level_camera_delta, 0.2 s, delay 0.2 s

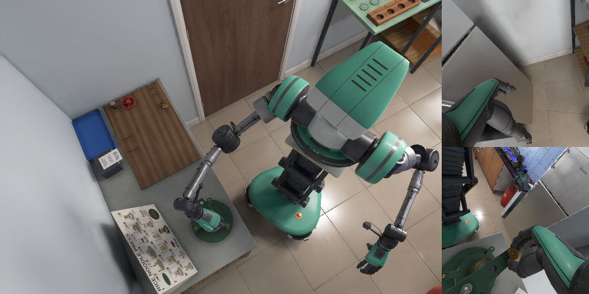R -101 1329 213, -1 100 0, 92 1 -40, 22, tips 15 29 123, 23 66 124, 7 66 124, -10 40 64, -21 39 58. L 571 1488 71, 0 100 1, 49 -1 87, 96, tips 15 12 123, 21 -101 126, 4 -106 126, -13 -107 122, -28 -104 102. Base. Camera 1609, -5 92 39, 100 5 0

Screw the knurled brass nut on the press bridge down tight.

R500501499499589501483t501511497i500495499m499493498r500500496l501501497 L500500500t500500500i500496499m500500500l500500500
